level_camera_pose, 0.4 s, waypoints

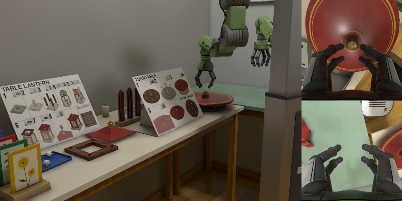R 679 267 2108, 0 100 0, -85 0 -53, 50, tips 18 -33 146, 18 33 146, -18 33 146, -18 -33 146. L 321 375 2009, 0 100 0, 94 0 -35, 39, tips 18 27 147, 18 -28 147, -18 -28 147, -18 28 147. Base. Camera 514, 0 22 97, 100 2 0
R670567777500600500415500447050t500500500i500500500m500500500r500500500 L580594752500600500594500465039t500500500i500500500m500500500r500500500 B500500500

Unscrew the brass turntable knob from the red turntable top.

L581596753500600500594500465033t500495500i500505500m500505500r500495500
